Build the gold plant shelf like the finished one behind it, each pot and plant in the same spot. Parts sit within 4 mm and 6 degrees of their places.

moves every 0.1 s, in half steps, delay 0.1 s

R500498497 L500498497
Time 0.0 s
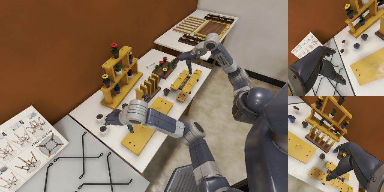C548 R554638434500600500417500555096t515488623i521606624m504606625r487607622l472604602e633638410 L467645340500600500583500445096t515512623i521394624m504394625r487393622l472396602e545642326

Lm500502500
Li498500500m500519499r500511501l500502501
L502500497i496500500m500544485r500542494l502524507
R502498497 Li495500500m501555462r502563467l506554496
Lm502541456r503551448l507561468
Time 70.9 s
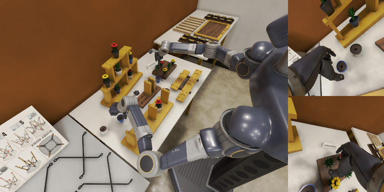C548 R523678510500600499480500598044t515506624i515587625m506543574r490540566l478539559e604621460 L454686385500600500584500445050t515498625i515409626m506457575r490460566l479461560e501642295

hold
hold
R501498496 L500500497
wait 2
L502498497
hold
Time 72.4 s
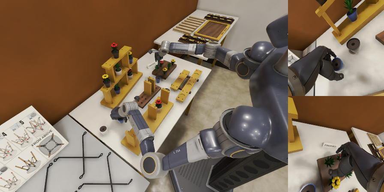C548 R523678510500600500480500598044t515506624i515587625m506543574r490540566l478539559e604621460 L454697385500600500584500445044t515495625i515415626m506457575r490460566l479461560e504646295

Lt500498500i500503500
Li500504500
Lt500498500i500504500
Lt500498500i500504500
Lt500498500i500505500
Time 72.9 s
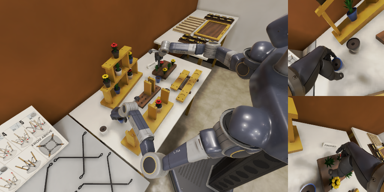C548 R523678510500600500480500598044t515506624i515587625m506543574r490540566l478539559e604621460 L454697385500600501584501445039t515493625i515420626m506457575r490460566l479461560e504646295

Lt500497500i500505500
Li499506500
Lt500497500i499506500
Lt500497500i500507500
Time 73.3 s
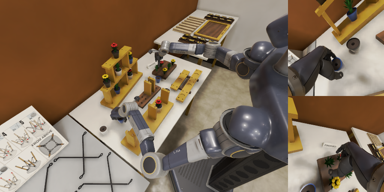C548 R523678510500600500480500598044t515506624i515587625m506543574r490540566l478539559e604621460 L454697385500600501584501445034t515490625i515425626m506457575r490460566l479461560e504646295

Lt500496500i500508500
Lt500495499i500508499
Lt500498499i500504499
Lt500494499i501507498m500500499r500500499l500500499
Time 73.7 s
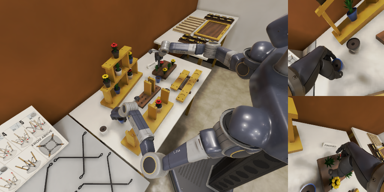C548 R523678510500600500480500598044t515506624i515587625m506543574r490540566l478539559e604621460 L454697385500600501584501445028t515487625i515432626m506457575r490460566l479461560e504646295

Lt501489499i502511497m500500497r500500497l501500497
Lt501486499i502512497
Lm500500497r500500497l501499497
Lt501486499i502513497m500500497r500500497l501500498
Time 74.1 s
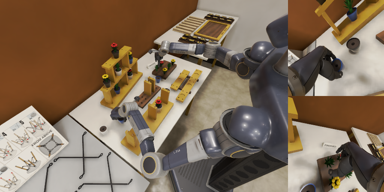C548 R523678510500600500480500598044t515506624i515587625m506543574r490540566l478539559e604621460 L454697385500600501584501445027t515487624i515433625m506456572r490460564l479461557e504646295

Lm500500497r500500497l500500498
L501492498m500500497r500500497l500500498
L501480498e492486501
L505466496t500488498m500500497r500499497l500499498
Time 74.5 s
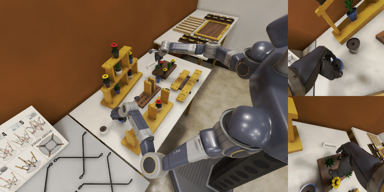C548 R523678510500600500480500598044t515506624i515587625m506543574r490540566l478539559e604621460 L454697385500600501584500445026t515486624i516433626m506456569r490460560l479460554e504646295

L516458489
L529462482m500500497l500499498
L544474473t501487499m500500497r500499498
L556486467e516514467
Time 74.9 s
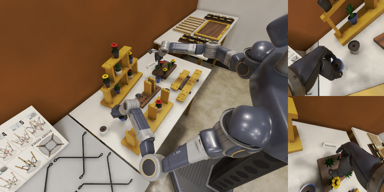C548 R523678510500600500480500598044t515506624i515587625m506543574r490540566l478539559e604621460 L456690383500600501584501445027t515487624i516433626m507456566r490459558l479460553e504645292

L560490465e517514465
L561490466498500499500m500499499r499498499l500499499e520516467
L562490465e524518468
L566490463e528518466
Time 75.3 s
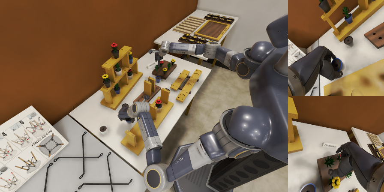C548 R523678510500600499480500598044t515506624i515587625m506543574r490540566l478539559e604621460 L469687376499600501584501445026t515486624i516434626m507456563r490458556l478459551e508648284

L568490461e530516468
L564490463e528514471
L554492469e524512475
L542492474
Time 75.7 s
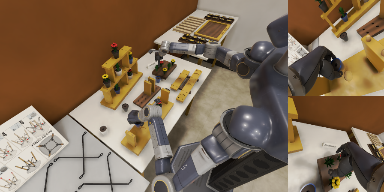C548 R523678510500600500480500598044t515506624i515587625m506543574r490540566l478539559e604621460 L483685368500600500584501445026t515486624i516434626m507455563r490457556l478458551e515652276

L531494483
L517498491
L506500495
L502498497
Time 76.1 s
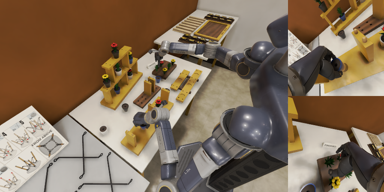C548 R523678510500600500480500598044t515506624i515587625m506543574r490540566l478539559e604621460 L490684364500600500584500445026t515486624i516434626m507455563r490457556l478458551e519654273

hold
hold
L496516502500500503500
L492530504502500507500
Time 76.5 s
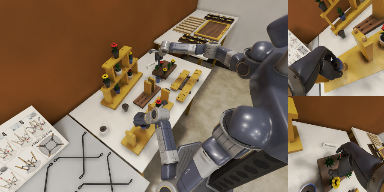C548 R523678510500600500480500598044t515506624i515587625m506543574r490540566l478539559e604621460 L490684364500600500584500445026t515486624i516434626m507455563r490457556l478458551e519654273

L494528501
L498518499
L501510498t502487499
hold
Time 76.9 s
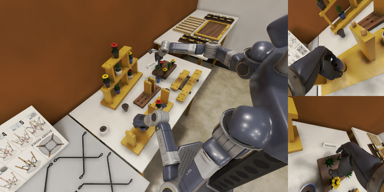C548 R523678510500600500480500598044t515506624i515587625m506543574r490540566l478539559e604621460 L489689364497600501583503445026t515486624i516434626m507455563r490457556l478458551e522656272

hold
hold
L500506497
L500516497499500502500
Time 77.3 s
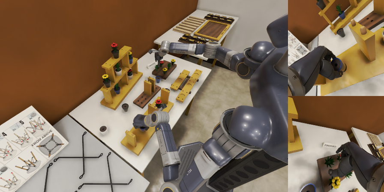C548 R523678510500600500480500598044t515506624i515587625m506543574r490540566l478539559e604621460 L489690364497600501584503445026t516486625i516434626m507455563r490457556l478458551e522656272

L502516497
L502510497
L501504498
Le492494501
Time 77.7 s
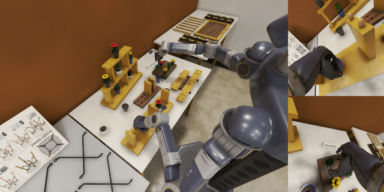C548 R523678510500600500480500598044t515506624i515587625m506543574r490540566l478539559e604621460 L489693364496600500584503445026t516486625i516434626m507455563r490457556l478458551e523657272

hold
hold
R500514500504500501500t500505500i501496500
R498528499507500500500t500506500i501495500
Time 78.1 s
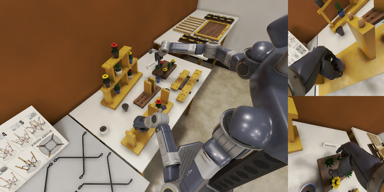C548 R523678510500600500480500598044t515506624i515587625m506543574r490540566l478539559e604621460 L489693364496600500584503445026t516486625i516434626m507455563r490457556l478458551e522656272

R500536497506500499500i500495500
R500534500t500505500i500495500
R503526500502500501500i500495500
R501516498t500504500i500495500e497502498
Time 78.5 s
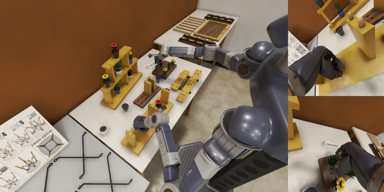C548 R522686510500600503480497598035t515512624i515581625m506543574r490540566l478539559e603625458 L489693364496600500584503445026t516485625i516434626m507455563r490457556l478458551e523656272

Rt500503500i500495500
R501500498t500504500i500499500
Rt500503500i500497500m500500499
Rt500505500i500495499m500500497r500500497l501501498
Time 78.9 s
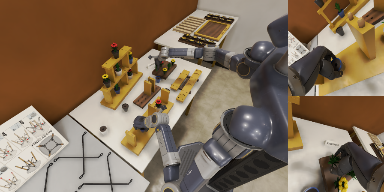C548 R522688510499600504480496598030t515515624i515577626m506543574r490540566l478539559e603625458 L489693364496600500584503445026t516485625i516434626m507455563r490457556l478458551e523656272

Rt500504500i500494499
Rt501506499i501493499m500500497r500500497l501500497
Rm500500497r500500497l500500498
Rt500506500m500500497l500500498
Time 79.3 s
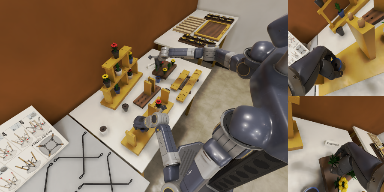C548 R522688510499600504480496598029t515515624i515576625m506543571r490540563l479539557e603625458 L489693364496600500584503445026t516485625i516434626m507455563r490457556l478458551e523656272

Rm500500497r500501498l500501498
hold
hold
R501484498t500506499m500501499r500501498l500500499 Lt500494499i500506498
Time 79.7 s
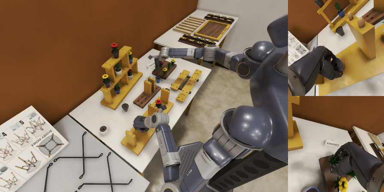C548 R522688510499600504480496598029t515515625i515576625m506543567r490541560l479540554e603625458 L489693364496600500584503445026t516485625i516434626m507455563r490457556l478458551e523656272

R500466497 Lt500501500i500501500
R493444492500498500500 L501498498t500501500i500498500
R481434485500496500500 Lt500502500i500497500
R452450463500490500500 L501496498t500503500i500496500
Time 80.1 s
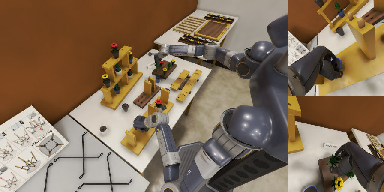C548 R521680509499600504479496598029t515515624i515576625m506544566r490541559l478540554e604622459 L489693364497600500584503445028t516487625i515432626m507455563r490457556l478458551e523656272

R424472444500486500500e440480487 L501494498t500507500i500489500m500501503r500501502l500501501
R410486436500484497500e428482475 L500484497t500513500i500481500m500501506r501503503l501503503
R412488435500482500500e425488473 L500470497t500513500i500480500r500501505l500501504
R416490428500482500500 L501446498t500507500m500500506r500501503l500501503
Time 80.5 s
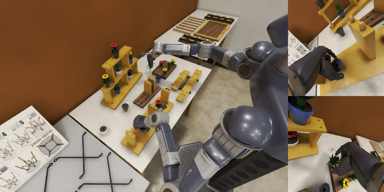C548 R504674497500600503469497595029t515515624i515576625m506544566r490541559l478540554e593618457 L489690364496600500584503445045t516497625i515417626m507456567r490459558l478460553e522656272

R424488424500482500500 L503426500t499500500m500500506r499499505l501501506
R433488416500482500500 L503408500r500501505
R442490408499482502500e456494472 L500396497r500501505e446458524
R455490400499482502500e467494477 L491396488t500499500r500500502e446448514
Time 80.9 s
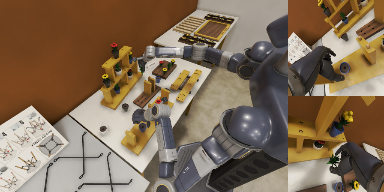C548 R488672480499600503456497590029t515515624i515576625m506544566r490541559l478540554e581617450 L489673364496600501584503445052t515500625i515408626m507457573r490459564l479461559e516652274

R466488396500482500500e472496481 L480404477m500500501r500500501
R473490394500484500500e475496481 L459428458498502499500
R477490392498484499500 L442454441500504497500
R480490391498484499500 L434480432
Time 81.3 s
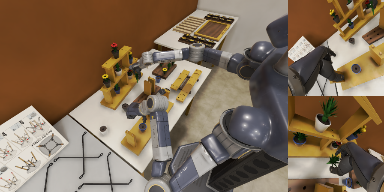C548 R480670457499600502445498583029t515515624i515576625m506544566r490541559l478540554e575616446 L482655357497600500583502444052t515499625i515408626m507457574r490460566l479461559e507642274

R480490391497482500500 L432498430500502500500
R487490392497484500500 L433506433500502500500
R494490392500484500500e472494474 L434508434500502500500e525498464
R500492392500484500500e475492473 L434506434500504500500e520494467
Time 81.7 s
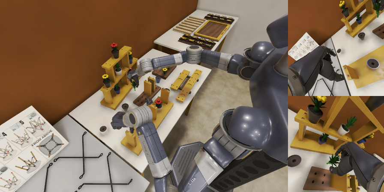C548 R476668433499600501435499576029t515516624i515576625m506544566r490541559l478540554e570616441 L467655342498600500582502443052t515499625i515408626m507456574r490460566l479461559e513642264

R507492392498486499500e475498473 L433506433e515492477
R517492392498488499500e479500474 L434506432500502500500e511492483
R524492393500488500500e479500474 L434506432500502500500e505490486
R530492395500488500500e481502473 L433506433500502500500e499486489
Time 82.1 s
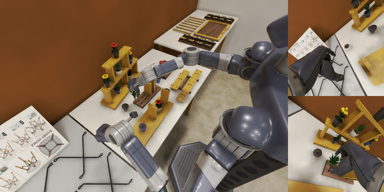C548 R478667409500600501427499569029t515516624i515576625m506544566r490541559l478540554e564615435 L451657327499600500581501441052t515499625i515408626m507456574r490460566l479461559e517640258

R532492396498488499500e479504469 L434506434500504500500
R532492396498488499500e477500465 L437504437
R530494395498488499500e473500456 L442504441500502500500
R530494395498488499500e474498455 L452504451
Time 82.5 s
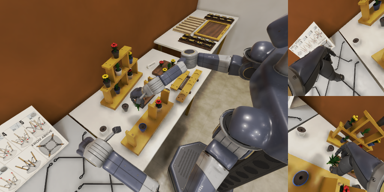C548 R484665386500600501421499562029t515516624i515576625m506544566r490541559l478540554e560615429 L437658313500600501579500439052t515499625i515408626m507456574r490460566l479461559e517637256

R530494399498490499500 L464502462499502502500
R526506419500492500500 L477500475
R521520443500494500500 L487500485
R512526471
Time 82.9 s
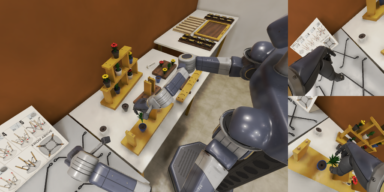C548 R490666366500600501417500556029t515516624i515576625m506544566r490541559l478540554e555616419 L429659305500600500578500438052t515499625i515408626m507456574r490460566l479461559e514634256

R505524494 L500498500
R502514501
hold
hold
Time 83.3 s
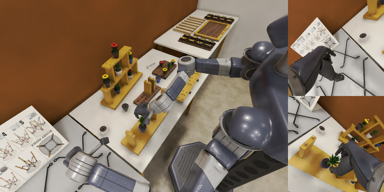C548 R490670364500600500417500555029t515516624i515576625m506544566r490541559l478540554e554619416 L428659305500600500578500438052t515499625i515408626m507456574r490460566l479461559e514634256

hold
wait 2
R503498502 L505496504
hold
R503498502 L504498501
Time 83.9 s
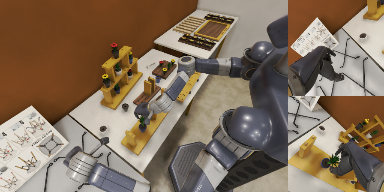C548 R490670364500600500417500555029t515516624i515576625m506544566r490541559l478540554e554619416 L428659305500600500578500438052t515499625i515408626m507456574r490460566l479461559e514634256

hold
hold
R500506503499498504500
R500514503500498507500
R502524504e502506501
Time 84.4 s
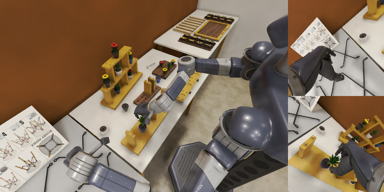C548 R490671364499600500416499555029t515516624i515576625m506544566r490541559l478540554e555619417 L428659305500600500578500438052t515499625i515408626m507456574r490460566l479461559e514634256

R500530503
R502530501
R503526500
R503520500
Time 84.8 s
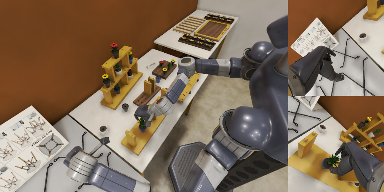C548 R490677364497600500416498554029t515516624i515576625m506544566r490541559l478540554e555621417 L428659305500600500578500438052t515499625i515408626m507456574r490460566l479461559e514634256

R502512501
hold
R503502502
hold
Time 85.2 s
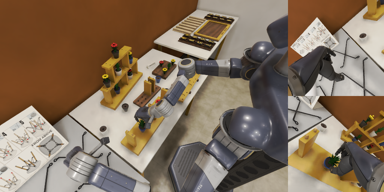C548 R490680364497600500416498554029t515515624i515576625m506544566r490541559l478540554e556623417 L429659305500600500578500438052t515499625i515408626m507456574r490460566l479461559e514634256

hold
R503500500
Re505524494
Re513548490
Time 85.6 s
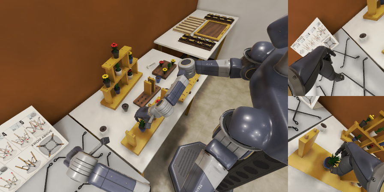C548 R490680364497600500416498554029t515515624i515576625m506544566r490541559l478540554e556623417 L428659305500600500578500438052t515499625i515408626m507456574r490460566l479461559e514634256

Re518558486
Rt501506500i500495500e519556482
Re520556477
Re522554474
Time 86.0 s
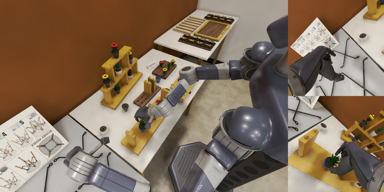C548 R490680364497600500416498555029t515516624i515577625m506544566r490541559l478540554e559634414 L428659305500600500578500438052t515499625i515408626m507456574r490460566l479461559e514634256

Re516538479
hold
hold
hold
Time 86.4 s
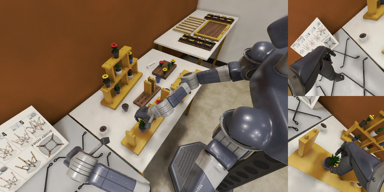C548 R490680364497600500416498555029t516516625i515577626m506544566r490541559l478540554e563642411 L428659305500600500578500438052t515499625i515408626m507456574r490460566l479461559e514634256

Rt500504500i500496500 Lt500503500i500497500
Rt500501500i500499500
Rt500499500i500501500
Rt500498500i500503500
Rt500496500i500504500
Rt500495500i500506500m500500501r500500501l500500501
Rt500487500i500513500m500499504r500500502l500500502
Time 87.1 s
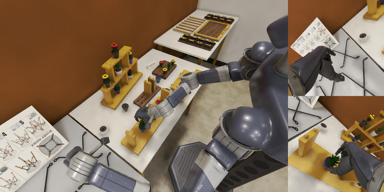C548 R490680364497600500416498555033t515513625i515580626m506544566r490541559l478540554e563642411 L428659305500600500578500438056t515502625i515405626m507456574r490460566l479461559e514634256

Rt500486500i500514500m500499505l500500503
Rt500490500m500500505r500500502l500500503
Rm500500504r500500502
Rr500500502l500500502
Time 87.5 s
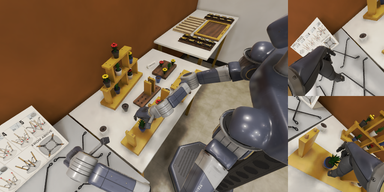C548 R490680364497600500416498555054t515499625i515595626m506543571r490541561l478540556e563642411 L428659305500600500578500438056t515502625i515405626m507456574r490460566l479461559e514634256

Rr500500502
R502492501r500500502l501500501
R502480501r500500502
R503462500l501499501
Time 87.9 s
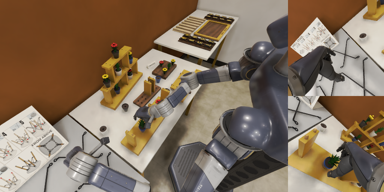C548 R490679364497600500416498555056t515498625i515595626m506543574r490541564l478540558e563642411 L428659305500600500578500438056t515502625i515405626m507456574r490460566l479461559e514634256

R503440500r500499501
R504416501r500499501 L503498502
R506388505r500499501e473450502 L507498508
R513374513499502502500e474442508 L516496522501500498500
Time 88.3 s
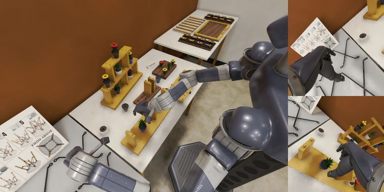C548 R490664364497600500416498554056t515498625i515595626m506543574r490540565l479539559e560637411 L429659305500600500579500438056t515502625i515405626m507456574r490460566l479461559e514634256

R528386532496502502500e491456525 L531496552
R545418550492500504500e510482546 L545496580502498497500
R558460565491500505500 L555494603504498498500
R567494577491500505500 L564494614504500498500e486514527
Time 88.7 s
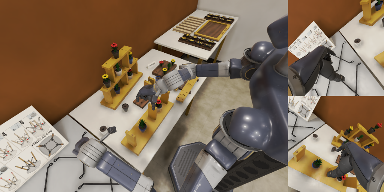C548 R497643372494600496417497555056t515498625i515595626m506543574r490540566l479539559e558629417 L436659318501600502579500439056t515502625i515405626m507456574r490460566l479461559e514636258

R571514582488500506500 L567496617505500496500e481508531
R574522582488500506500 L571496615505498496500e479508537
R573524579488500506500 L576496611505498496500e477508543
R568524575491500505500 L581494608505498496500e476508547
